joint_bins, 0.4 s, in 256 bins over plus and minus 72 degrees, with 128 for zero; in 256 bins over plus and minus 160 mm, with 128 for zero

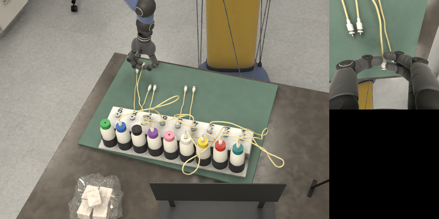R joints 110 53 -130 117 -72 -6 -106, 647 -419 58, 2 -16 -99, -25 -96 15, 2, tips 0 -14 158, 15 7 159, -15 14 160. Torso joints 785. Base. Camera 2120 -38 1548, -63 -13 -77, -10 99 -8

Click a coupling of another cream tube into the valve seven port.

129 128 129 129 127 129 128 0 128 129 128 128 128 128 128 127 128 128 128 128 128
